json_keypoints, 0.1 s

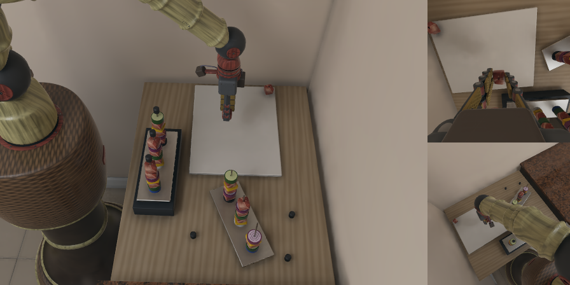R 604 51 150, 1 1 -100, -22 -98 -1, 29. Base. Camera 439 -770 1138, 9 58 -81, 99 -13 1
{"arm": {"points": [602.1, 49.3, 270.3, 609.1, 74.7, 150.6, 598.2, 26.6, 149.9]}, "base": [0.0, 0.0, 0.000]}

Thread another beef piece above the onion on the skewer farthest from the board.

{"arm": {"points": [605.8, -1.9, 293.2, 610.2, 21.7, 173.3, 602.9, -24.9, 173.1]}, "base": [0.1, 0.0, 0.000]}
